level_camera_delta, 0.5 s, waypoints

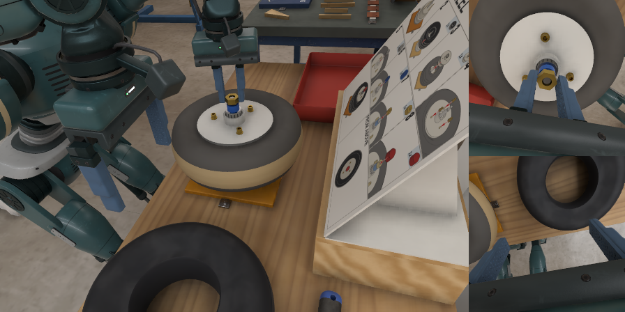R -144 263 302, 0 100 -1, -30 -1 -95, 110. L -38 329 567, 0 100 0, -100 0 7, 26. Base. Camera 529, -7 65 76, 100 10 0

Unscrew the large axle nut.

R500500500 L500500499500370500474 B500500500
